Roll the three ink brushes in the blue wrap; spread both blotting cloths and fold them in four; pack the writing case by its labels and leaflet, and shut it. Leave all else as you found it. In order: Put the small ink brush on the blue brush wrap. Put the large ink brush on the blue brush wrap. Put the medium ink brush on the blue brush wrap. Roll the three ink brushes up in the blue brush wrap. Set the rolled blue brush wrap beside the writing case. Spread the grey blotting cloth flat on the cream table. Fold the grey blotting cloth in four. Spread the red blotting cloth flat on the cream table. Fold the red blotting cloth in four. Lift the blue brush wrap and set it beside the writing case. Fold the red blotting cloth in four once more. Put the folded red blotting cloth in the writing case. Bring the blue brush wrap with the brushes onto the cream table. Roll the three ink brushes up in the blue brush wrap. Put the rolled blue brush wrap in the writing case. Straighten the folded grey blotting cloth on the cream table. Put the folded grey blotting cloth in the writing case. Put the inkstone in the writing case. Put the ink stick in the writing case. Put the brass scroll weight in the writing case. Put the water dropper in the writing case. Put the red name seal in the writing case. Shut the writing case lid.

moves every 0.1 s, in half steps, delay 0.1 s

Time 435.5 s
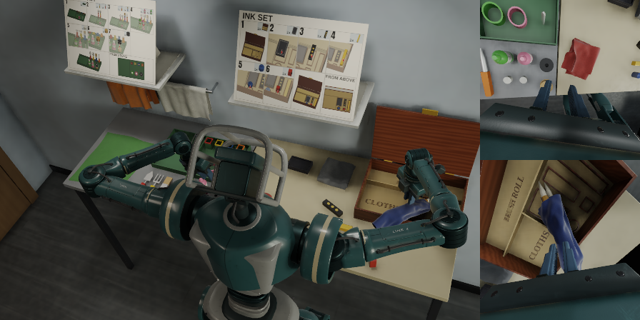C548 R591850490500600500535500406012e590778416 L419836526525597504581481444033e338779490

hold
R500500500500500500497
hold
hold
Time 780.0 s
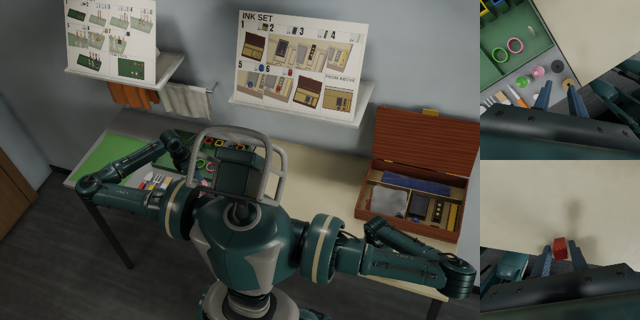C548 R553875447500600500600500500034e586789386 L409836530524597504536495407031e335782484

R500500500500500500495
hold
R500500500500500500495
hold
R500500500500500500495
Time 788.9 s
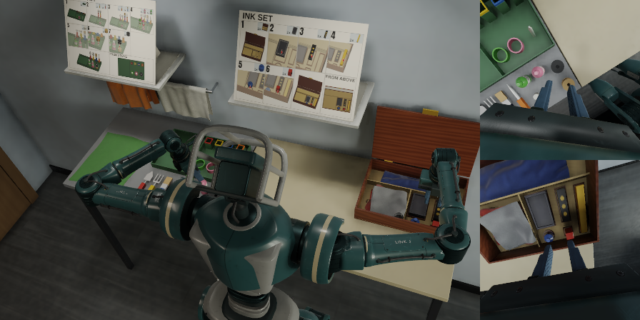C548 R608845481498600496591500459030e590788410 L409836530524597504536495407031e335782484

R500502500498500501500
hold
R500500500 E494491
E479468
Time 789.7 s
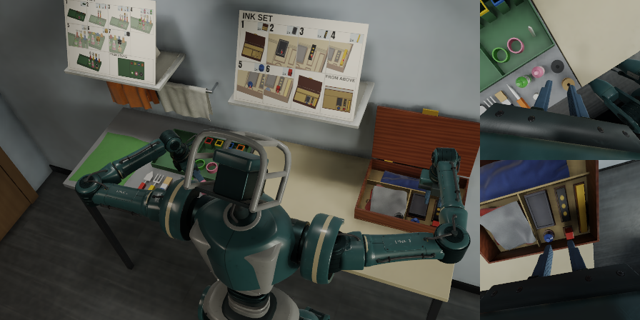C548 R608846481498600495591500459030e590788411 L409836530524597504536495407031e335782484

E467448
hold
hold
hold
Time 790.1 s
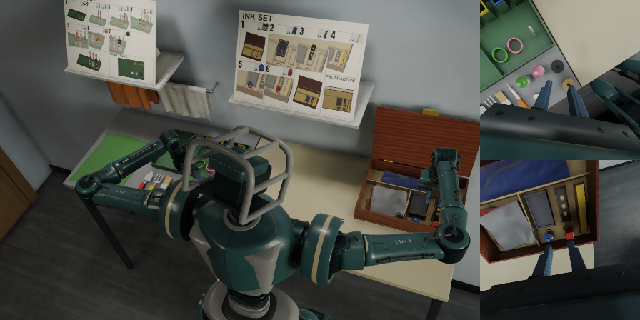C548 R608845481498600495591500459030e590788411 L409836530524597504536495407031e335782484

hold
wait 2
R500490503503494500500
R498478507504488499500
R498466510506482498500
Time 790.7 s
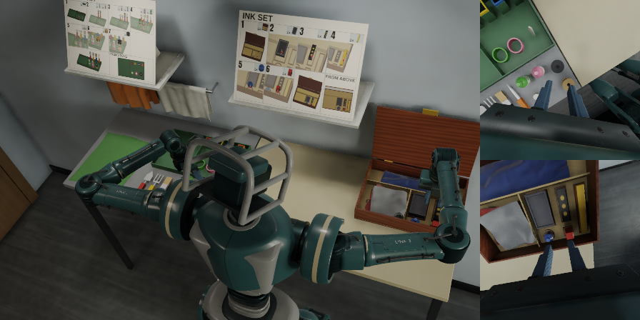C548 R608844481498600496592500461030e590788410 L409836530524597504536495407031e335782484

R499462511506478498500
R500460513506476498500
R499456514506474498500
R497454515506474498500
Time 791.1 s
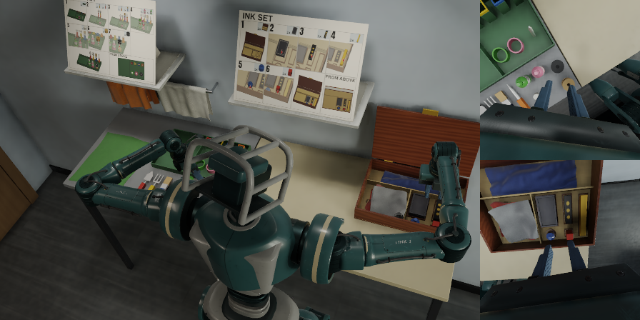C548 R607836484500600500597500476030e590786410 L409836530524597504536495407031e335782484

R497454515507472496500
R498454517506472495500
R500454518506472495500
R499454521506472495500
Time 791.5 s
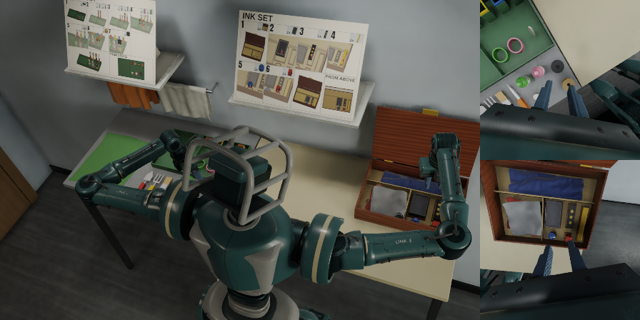C548 R607826487502600505600498496030e590784412 L409836530524597504536495407031e335782484

R498454523508472494500
R497450525508470494500e499480514 Le500502500
R497446528506468492500
R498446533508468491500
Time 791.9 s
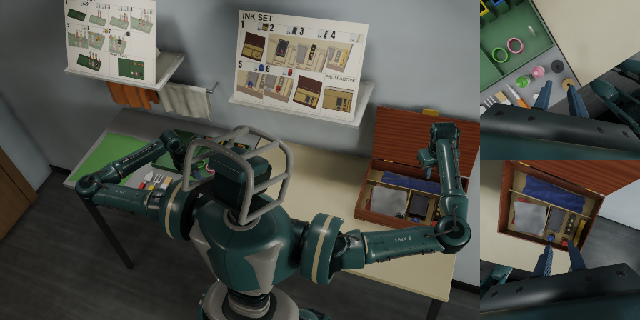C548 R607816492505599511598493517030e590780415 L409836530524597504536495407031e335783484

R499446534508468491500
R501448536508466491500
R500448538508466488500
R502454540508468488500
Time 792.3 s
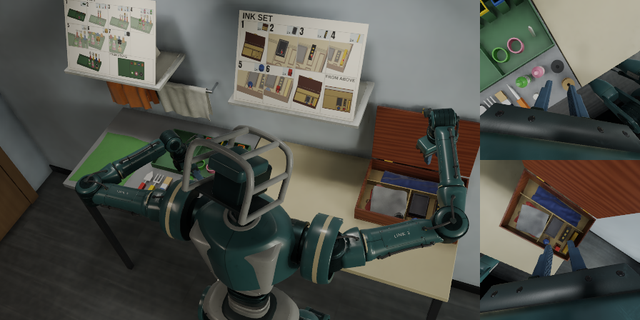C548 R606805499508598518591485540030e589777421 L409836530524597504536495407031e335783484

R502458540507468489500
R505466540505470488500
R503472542507472486500
R506478545507472486500
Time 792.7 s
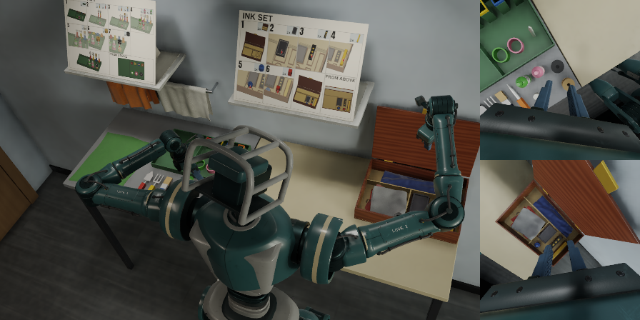C548 R607797508511596525578476558030e588774427 L409836530524597504536495407031e335783484

R508482548505472488500
R510486554505472488500
R511488558507472486500
R513488560507474486500
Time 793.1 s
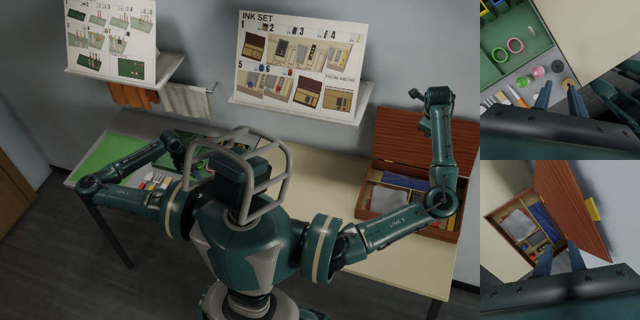C548 R609793518514594531562467571030e585773435 L409836530524597504536495407031e335783484

R514488558506474485500
R513490554504476486500e480484539
R512492550505480488500
R509494539505486491500
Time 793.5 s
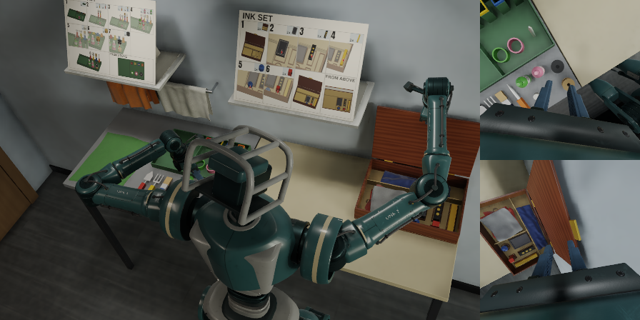C548 R611791530517591537544460580030e581770444 L409836530524597504536495407031e335782484

R507496528502490493500
R504498515502494496500
hold
hold
